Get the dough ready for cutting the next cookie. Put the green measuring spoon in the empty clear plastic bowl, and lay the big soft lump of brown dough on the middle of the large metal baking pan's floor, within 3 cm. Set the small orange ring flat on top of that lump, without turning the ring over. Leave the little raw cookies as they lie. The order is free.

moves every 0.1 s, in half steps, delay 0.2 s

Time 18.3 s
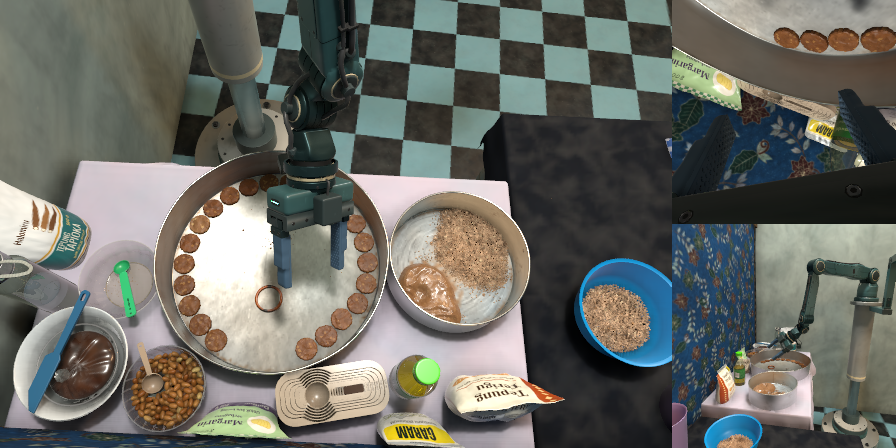C568 R496660296500567425571552547086

R574498504507434578500
R576498505507434578504
R574498504509434579500
R574498504509434579505
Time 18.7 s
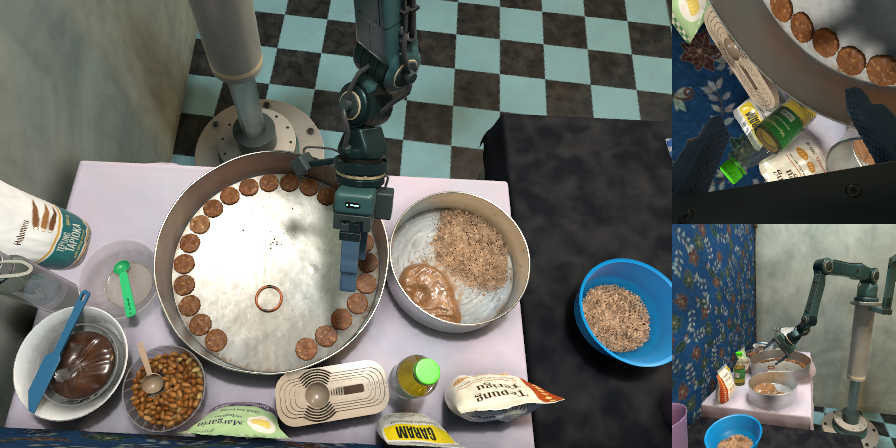C568 R511659297496568427511573568095

R574498504511432579500
R574500504511432577505
R574502504514432575500
R572506504514434573505
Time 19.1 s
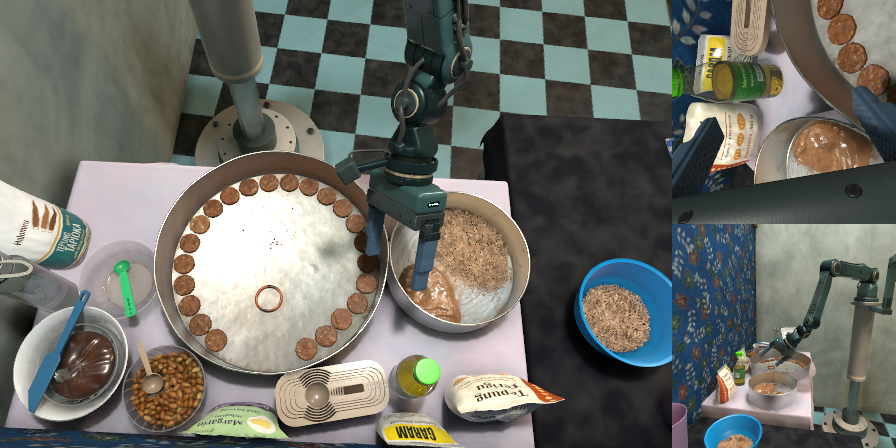C568 R525659298492569428445557561105

R568516503512436571500
R564524503511442565500
R544532503509460544500
R524532502504478523500
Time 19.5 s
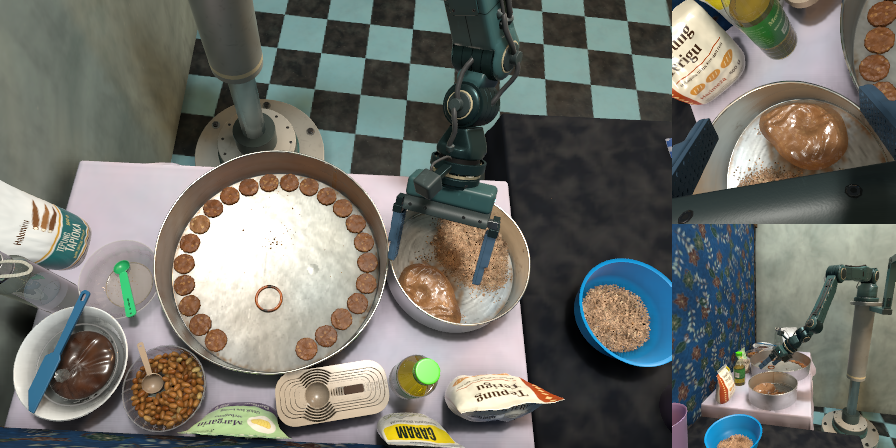C568 R539661299489570430406516531110

R506524501
hold
R500502498500500500500
hold
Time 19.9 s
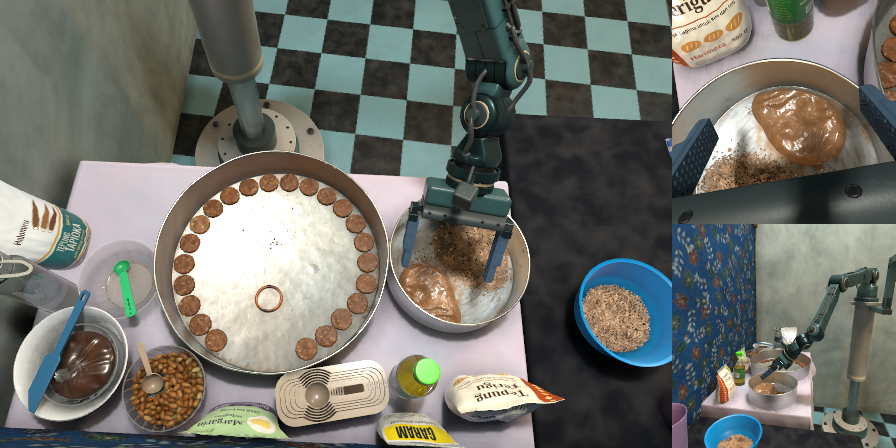C568 R543666300487570430402500518110

R500500500
R500504500
R500516500
R498536500
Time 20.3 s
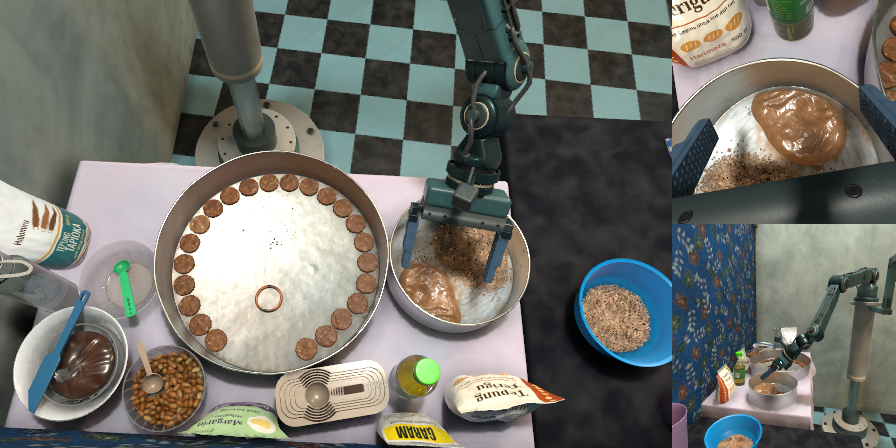C568 R543666300487571430402500518110

R498560498
R496574497
R498574498
R500564500
